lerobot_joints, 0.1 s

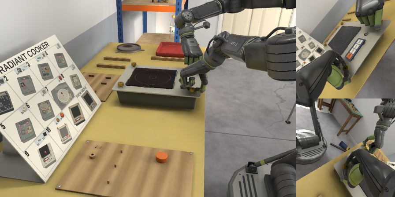R joints 79 34 -90 78 119 -72 -81, 470 -103 67, 0 0 -100, -45 89 0, 7, tips 17 31 106, 18 62 107, 7 44 64, -10 41 57, -21 40 52. L joints 82 45 -100 116 44 -58 63, 469 108 68, 0 0 -100, -92 39 0, 7, tips 18 -31 106, 18 -62 108, 6 -45 63, -10 -41 57, -21 -40 52. Torso joints 353. Base. Camera 462 985 506, 17 -87 -47, -98 -19 0
{"right_j1.pos": 78.5, "right_j2.pos": 33.9, "right_j3.pos": -90.4, "right_j4.pos": 78.1, "right_j5.pos": 118.8, "right_j6.pos": -72.2, "right_j7.pos": -80.5, "right_grip.pos": 7, "right_thumb_x.pos": 16.7, "right_thumb_y.pos": 31.2, "right_thumb_z.pos": 106.1, "right_index_x.pos": 18.1, "right_index_y.pos": 62.3, "right_index_z.pos": 107.4, "right_middle_x.pos": 6.5, "right_middle_y.pos": 43.9, "right_middle_z.pos": 63.9, "right_ring_x.pos": -9.8, "right_ring_y.pos": 40.7, "right_ring_z.pos": 57.3, "right_little_x.pos": -21.3, "right_little_y.pos": 40.3, "right_little_z.pos": 52.0, "left_j1.pos": 82.2, "left_j2.pos": 45.1, "left_j3.pos": -100.4, "left_j4.pos": 116.5, "left_j5.pos": 44.5, "left_j6.pos": -57.5, "left_j7.pos": 63.1, "left_grip.pos": 8, "left_thumb_x.pos": 17.9, "left_thumb_y.pos": -31.2, "left_thumb_z.pos": 105.8, "left_index_x.pos": 17.8, "left_index_y.pos": -62.4, "left_index_z.pos": 107.8, "left_middle_x.pos": 6.2, "left_middle_y.pos": -44.5, "left_middle_z.pos": 62.5, "left_ring_x.pos": -9.8, "left_ring_y.pos": -41.1, "left_ring_z.pos": 57.2, "left_little_x.pos": -21.4, "left_little_y.pos": -40.5, "left_little_z.pos": 51.8, "t1.pos": 352.7, "forward.pos": 0.0, "left.pos": 0.0, "turn_left.pos": 0.0}

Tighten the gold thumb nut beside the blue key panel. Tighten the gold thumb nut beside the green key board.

{"right_j1.pos": 78.5, "right_j2.pos": 39.8, "right_j3.pos": -91.6, "right_j4.pos": 87.3, "right_j5.pos": 114.0, "right_j6.pos": -59.4, "right_j7.pos": -61.7, "right_grip.pos": 0, "right_thumb_x.pos": 17.8, "right_thumb_y.pos": 36.0, "right_thumb_z.pos": 104.1, "right_index_x.pos": 18.7, "right_index_y.pos": 57.2, "right_index_z.pos": 105.3, "right_middle_x.pos": 6.5, "right_middle_y.pos": 44.8, "right_middle_z.pos": 62.9, "right_ring_x.pos": -10.4, "right_ring_y.pos": 40.9, "right_ring_z.pos": 56.5, "right_little_x.pos": -21.1, "right_little_y.pos": 40.8, "right_little_z.pos": 51.6, "left_j1.pos": 86.5, "left_j2.pos": 46.8, "left_j3.pos": -105.2, "left_j4.pos": 112.2, "left_j5.pos": 58.4, "left_j6.pos": -42.9, "left_j7.pos": 37.7, "left_grip.pos": 0, "left_thumb_x.pos": 17.9, "left_thumb_y.pos": -33.8, "left_thumb_z.pos": 104.3, "left_index_x.pos": 19.0, "left_index_y.pos": -55.4, "left_index_z.pos": 105.2, "left_middle_x.pos": 6.1, "left_middle_y.pos": -44.1, "left_middle_z.pos": 62.8, "left_ring_x.pos": -9.9, "left_ring_y.pos": -41.7, "left_ring_z.pos": 56.6, "left_little_x.pos": -21.2, "left_little_y.pos": -41.0, "left_little_z.pos": 51.3, "t1.pos": 352.8, "forward.pos": 0.1, "left.pos": 0.0, "turn_left.pos": 0.0}
